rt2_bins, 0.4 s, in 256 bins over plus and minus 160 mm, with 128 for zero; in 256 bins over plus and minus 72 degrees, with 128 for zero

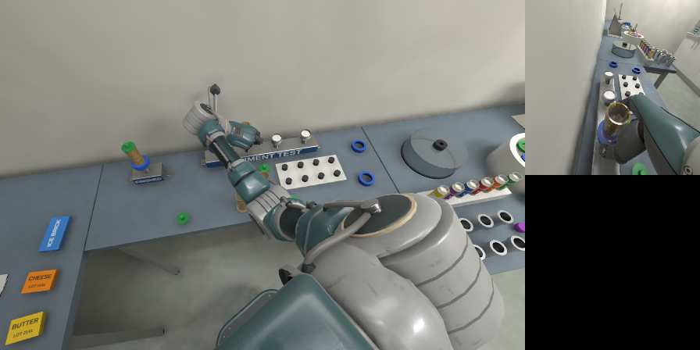R 562 -337 99, 29 -31 -91, -73 -68 -1, 46, tips 15 13 125, 24 73 126, 6 75 126, -10 43 56, -22 42 51. Base. Head -38 58. Camera 108 -47 710, 42 -33 -85, -62 -78 0

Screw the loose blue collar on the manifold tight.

0 127 127 127 128 128 170 121 127 117 129 129 135 129 128 137 129 128 128 128 128 128 128 128 128 128 128 128
